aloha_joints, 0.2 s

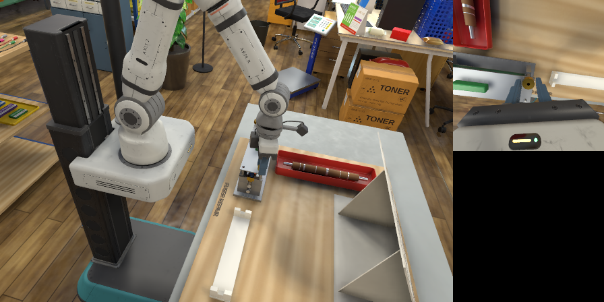R joints 2 12 132 0 36 166, 432 -11 141, 1 0 -100, 21 -98 0, 32. Torso joints 484. Base. Camera 439 -695 733, -13 77 -63, 97 23 7
[0.032, 0.206, 2.295, 0.002, 0.633, 2.896, 0.29, 0.484, 0.000, 0.000, 0.000]

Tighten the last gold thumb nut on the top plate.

[0.029, 0.206, 2.296, 0.004, 0.633, 2.688, 0.35, 0.484, 0.000, 0.000, 0.000]
